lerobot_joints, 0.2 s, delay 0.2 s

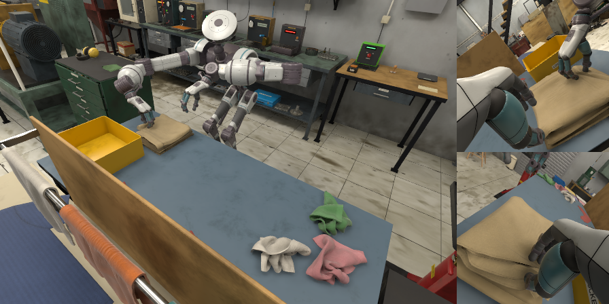R joints 119 27 -77 72 111 -68 -50, 863 8 58, 1 6 -100, 1 100 6, 28, tips 22 38 151, 29 84 153, 6 89 153. L joints -22 116 66 133 53 -64 76, 694 208 166, 26 -2 -97, -96 7 -26, 50, tips 22 -23 154, 30 -93 155, 6 -93 155. Torso joints 268. Base. Camera 1586 1126 825, -65 -45 -61, -60 80 5
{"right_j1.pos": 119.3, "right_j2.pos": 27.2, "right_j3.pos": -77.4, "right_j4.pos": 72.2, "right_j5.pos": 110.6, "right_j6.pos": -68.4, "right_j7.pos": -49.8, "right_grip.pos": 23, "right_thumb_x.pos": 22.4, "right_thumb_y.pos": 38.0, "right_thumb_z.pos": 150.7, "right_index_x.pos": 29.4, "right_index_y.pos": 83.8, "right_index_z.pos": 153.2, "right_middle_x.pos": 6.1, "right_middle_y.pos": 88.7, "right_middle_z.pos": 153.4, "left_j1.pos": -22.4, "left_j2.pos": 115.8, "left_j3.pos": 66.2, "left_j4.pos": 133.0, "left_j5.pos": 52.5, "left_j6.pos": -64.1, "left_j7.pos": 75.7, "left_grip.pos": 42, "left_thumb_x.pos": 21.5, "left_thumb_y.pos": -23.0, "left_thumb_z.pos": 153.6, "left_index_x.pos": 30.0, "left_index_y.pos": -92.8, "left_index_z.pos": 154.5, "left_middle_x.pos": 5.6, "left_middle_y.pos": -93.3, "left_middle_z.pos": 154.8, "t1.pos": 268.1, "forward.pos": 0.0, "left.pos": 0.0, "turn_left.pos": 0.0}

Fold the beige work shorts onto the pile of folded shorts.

{"right_j1.pos": 119.3, "right_j2.pos": 26.8, "right_j3.pos": -77.5, "right_j4.pos": 71.9, "right_j5.pos": 110.4, "right_j6.pos": -68.4, "right_j7.pos": -49.7, "right_grip.pos": 0, "right_thumb_x.pos": 23.9, "right_thumb_y.pos": 56.6, "right_thumb_z.pos": 145.6, "right_index_x.pos": 29.4, "right_index_y.pos": 68.5, "right_index_z.pos": 149.4, "right_middle_x.pos": 6.1, "right_middle_y.pos": 77.6, "right_middle_z.pos": 151.1, "left_j1.pos": -22.4, "left_j2.pos": 115.8, "left_j3.pos": 66.2, "left_j4.pos": 132.9, "left_j5.pos": 52.6, "left_j6.pos": -64.0, "left_j7.pos": 75.7, "left_grip.pos": 42, "left_thumb_x.pos": 21.6, "left_thumb_y.pos": -23.1, "left_thumb_z.pos": 153.6, "left_index_x.pos": 30.0, "left_index_y.pos": -92.9, "left_index_z.pos": 154.5, "left_middle_x.pos": 5.6, "left_middle_y.pos": -93.3, "left_middle_z.pos": 154.8, "t1.pos": 268.1, "forward.pos": 0.0, "left.pos": -0.1, "turn_left.pos": 0.0}
